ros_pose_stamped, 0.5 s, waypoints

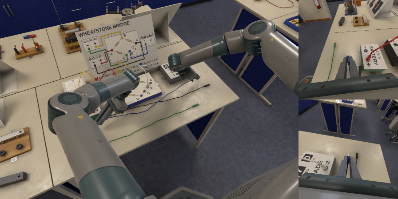R 677 -347 69, 3 -70 -72, -100 -3 -1, 11. L 645 252 66, -8 70 -71, 99 12 0, 11. Base. Camera 171 249 828, 51 -29 -81, -46 -89 3
right_pose: {position: {x: 0.6768, y: -0.3472, z: 0.0685}, orientation: {x: 0.665, y: -0.645, z: 0.273, w: 0.258}}
right_gripper: {position: 0.0109}
left_pose: {position: {x: 0.6446, y: 0.2521, z: 0.0659}, orientation: {x: -0.613, y: -0.692, z: -0.254, w: 0.284}}
left_gripper: {position: 0.0109}
base: {forward: 0.0000, left: 0.0000, turn_left: 0.000}

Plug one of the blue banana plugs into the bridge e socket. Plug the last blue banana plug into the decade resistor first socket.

right_pose: {position: {x: 0.6722, y: -0.3164, z: 0.1461}, orientation: {x: 0.561, y: -0.810, z: 0.165, w: 0.052}}
right_gripper: {position: 0.0000}
left_pose: {position: {x: 0.6451, y: 0.1478, z: 0.1452}, orientation: {x: -0.533, y: -0.830, z: -0.148, w: 0.074}}
left_gripper: {position: 0.0000}
base: {forward: 0.0000, left: -0.0001, turn_left: 0.000}
